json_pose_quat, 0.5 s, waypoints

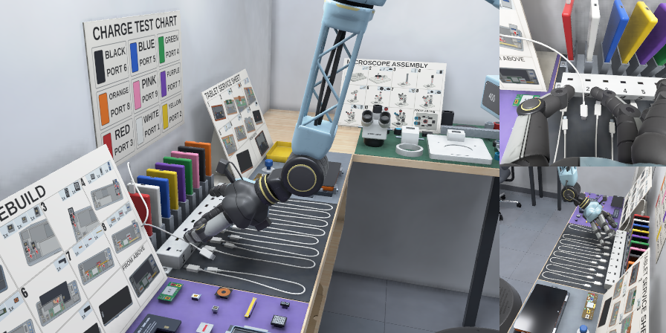R 818 147 76, 79 -16 -58, -20 -98 0, 28, tips 0 -27 176, 30 125 157, 0 24 178, -30 124 158. Base. Camera 640 1054 574, 7 -93 -36, -100 -8 1
{"arm": {"position": [0.818, 0.147, 0.076], "rotation": [0.047, 0.886, -0.089, 0.453], "gripper": 0.028, "thumb": [0.000, -0.027, 0.176], "index": [0.030, 0.125, 0.157], "middle": [0.000, 0.024, 0.178], "ring": [-0.030, 0.124, 0.158]}, "base": [0.000, 0.000, 0.000]}

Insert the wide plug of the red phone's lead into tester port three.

{"arm": {"position": [0.776, 0.155, 0.084], "rotation": [0.042, 0.915, -0.095, 0.390], "gripper": 0.027, "index": [0.030, 0.124, 0.157], "ring": [-0.030, 0.125, 0.157]}}
